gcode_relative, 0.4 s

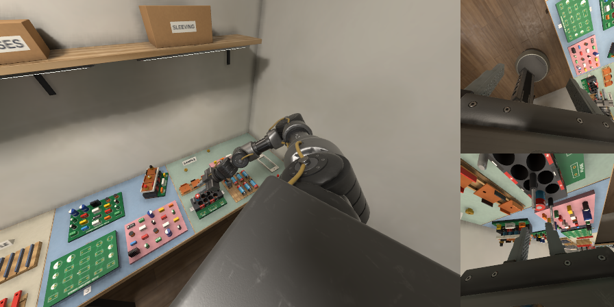R 496 -320 132, 52 46 -72, -75 65 -12, 29. L 421 290 558, 0 0 -100, 50 -87 0, 110. Base. Head -52 44. Camera 101 -65 806, 44 -57 -69, -79 -61 0

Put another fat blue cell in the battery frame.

T1 G91 G1 X-20.9 Y-52.8 Z11.2 A-27.9 B-10.9 C19.8 S33.6
